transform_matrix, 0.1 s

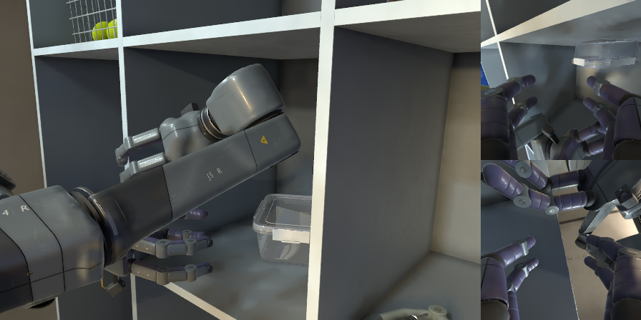R 457 -311 202, -5 84 -54, -98 5 17, 89, tips 22 -54 176, 22 54 176, -22 54 176, -22 -54 176. L 459 -437 103, 78 -62 -1, 62 78 5, 90, tips 22 55 176, 22 -55 176, -22 -54 176, -22 54 176. Camera 57 -897 367, 72 66 -20, 68 -74 1
right matrix: -0.173 -0.984 -0.051 0.457 -0.538 0.051 0.842 -0.311 -0.825 0.173 -0.538 0.202; gripper: 0.089; thumb: 0.022 -0.054 0.176; index: 0.022 0.054 0.176; middle: -0.022 0.054 0.176; ring: -0.022 -0.054 0.176
left matrix: 0.024 0.623 0.782 0.459 0.049 0.781 -0.623 -0.437 -0.999 0.053 -0.012 0.103; gripper: 0.090; thumb: 0.022 0.055 0.176; index: 0.022 -0.055 0.176; middle: -0.022 -0.054 0.176; ring: -0.022 0.054 0.176

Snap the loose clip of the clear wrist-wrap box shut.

right matrix: -0.170 -0.983 -0.067 0.447 -0.537 0.035 0.843 -0.312 -0.826 0.180 -0.534 0.203; gripper: 0.090; index: 0.022 0.055 0.176; middle: -0.022 0.055 0.176
left matrix: 0.024 0.623 0.782 0.455 0.049 0.780 -0.623 -0.436 -0.999 0.053 -0.012 0.101
